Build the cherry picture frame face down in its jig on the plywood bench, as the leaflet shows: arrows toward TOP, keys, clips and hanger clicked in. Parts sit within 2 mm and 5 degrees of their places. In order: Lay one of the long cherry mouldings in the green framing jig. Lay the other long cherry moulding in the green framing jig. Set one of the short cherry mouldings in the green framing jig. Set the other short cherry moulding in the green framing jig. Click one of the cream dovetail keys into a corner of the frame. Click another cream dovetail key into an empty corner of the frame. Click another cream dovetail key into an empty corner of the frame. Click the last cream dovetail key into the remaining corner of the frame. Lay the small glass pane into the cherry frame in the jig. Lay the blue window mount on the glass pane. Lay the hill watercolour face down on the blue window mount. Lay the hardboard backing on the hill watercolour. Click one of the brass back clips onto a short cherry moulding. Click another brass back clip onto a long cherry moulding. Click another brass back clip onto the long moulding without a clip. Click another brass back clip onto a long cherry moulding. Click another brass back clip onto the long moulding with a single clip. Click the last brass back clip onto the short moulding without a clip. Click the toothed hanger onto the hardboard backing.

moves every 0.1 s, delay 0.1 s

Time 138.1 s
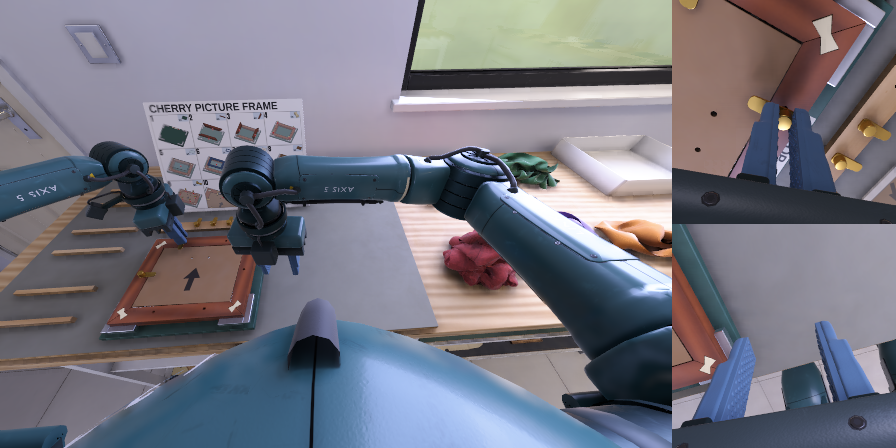C548 R475592304499600499600501498046e549547313 L406606332499600500467500594010e377537266 E496548

L500503500
L500503500500500500500
L500503500
L500503500
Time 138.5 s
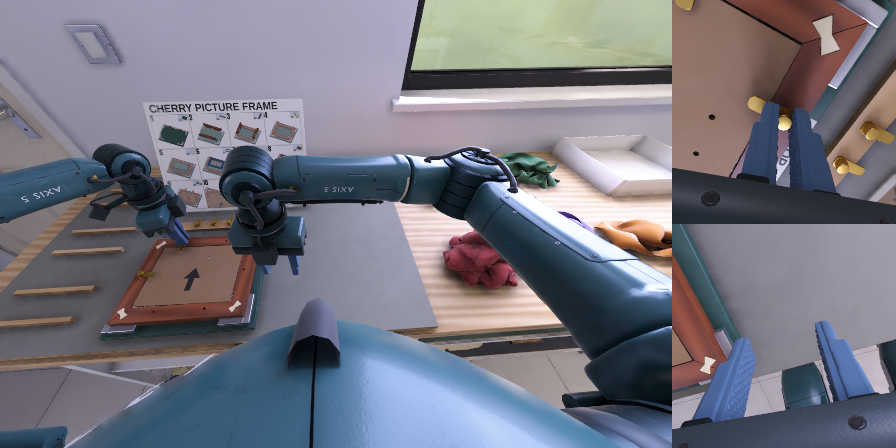C548 R475592304499600499600501498046e549547313 L406607332499600499467500594010e377538266 E496548

hold
hold
hold
L500502500
L500506500
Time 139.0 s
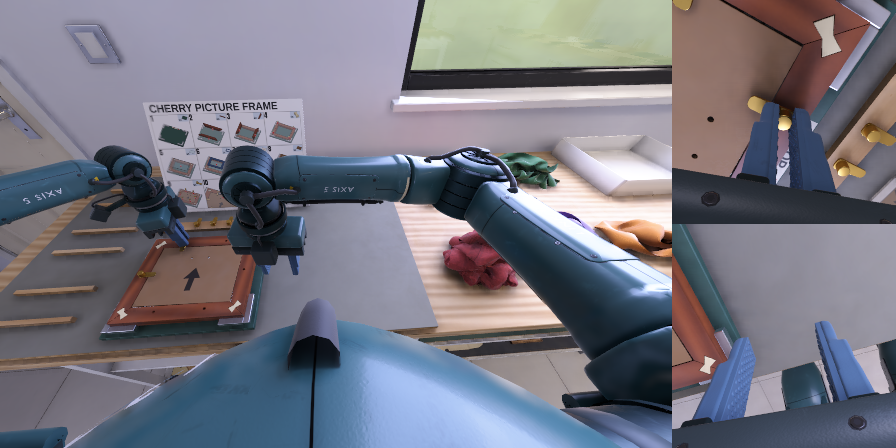C548 R475592304499600499600501498046e549547313 L406608332499600500467500594010e377538266 E496548

L500509500
L500512500
L500513500
L500511500
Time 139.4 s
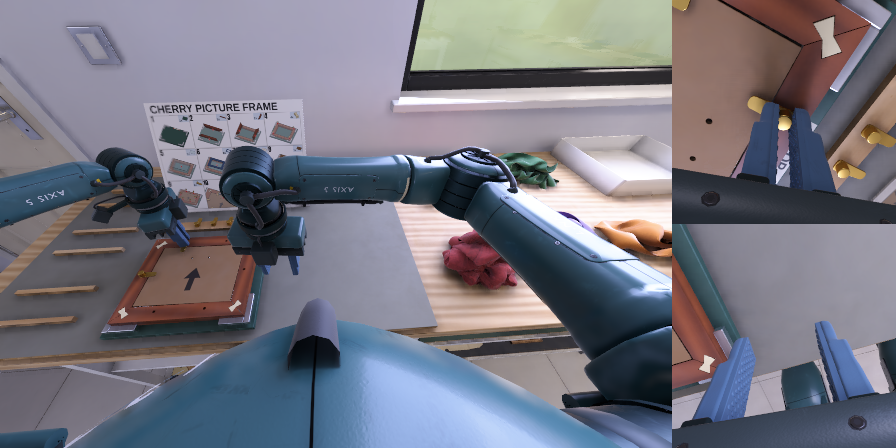C548 R474592304499600500600501498046e549547314 L406609333499600500467500594010e377538267 E496548

L500505500
L500499500
L500498500
hold
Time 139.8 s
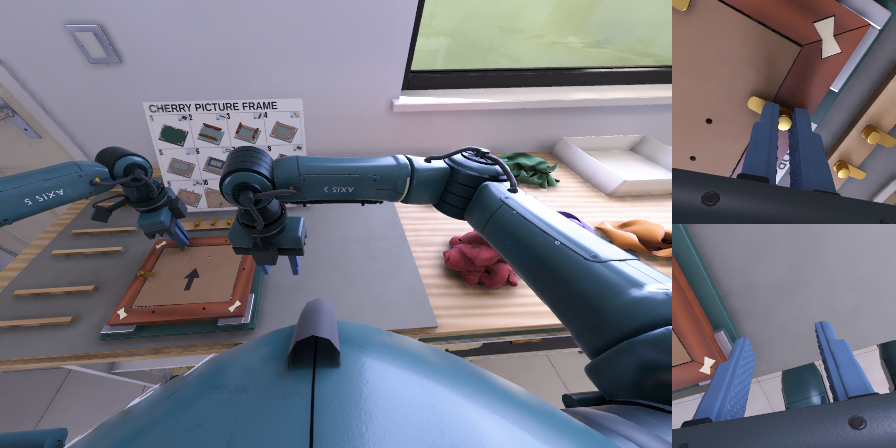C548 R475592304499600499600500498046e549547313 L406608332499600499467500594010e377538266 E496548

hold
hold
L500500500
L500500500500500500513
L500500500
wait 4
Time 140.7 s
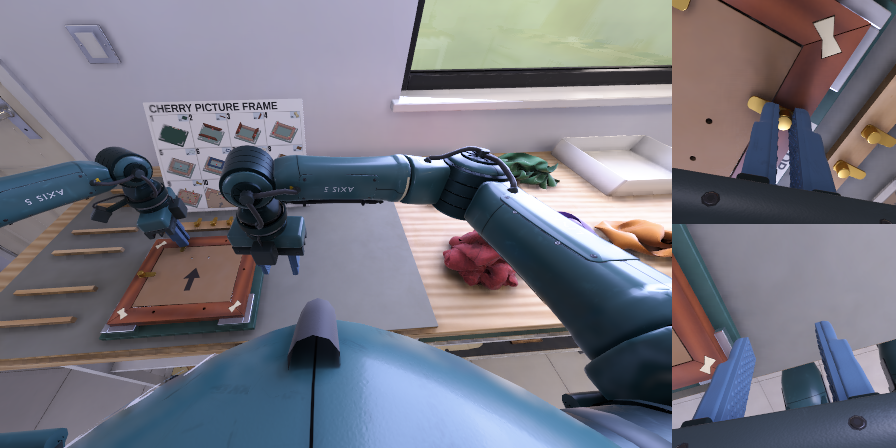C548 R475592304499600499600501498046e549547313 L406609332499600500467500594010e377538266 E496548

hold
hold
L500499501500500500504
L499489509
